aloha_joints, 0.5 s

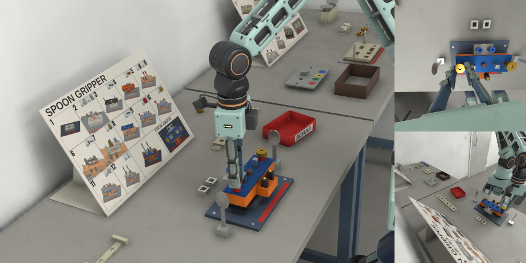R joints 35 34 68 115 -38 57 -132, 432 133 114, 0 0 -100, 6 -100 0, 25. Torso joints 293. Base. Camera 122 1139 814, 32 -82 -48, -94 -32 -8
[0.611, 0.590, 1.180, 1.999, -0.656, 1.001, -2.305, 0.18, 0.293, 0.000, 0.000, 0.000]

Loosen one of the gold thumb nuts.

[0.615, 0.605, 1.194, 1.996, -0.673, 1.011, -2.377, 0.29, 0.293, 0.000, 0.000, 0.000]
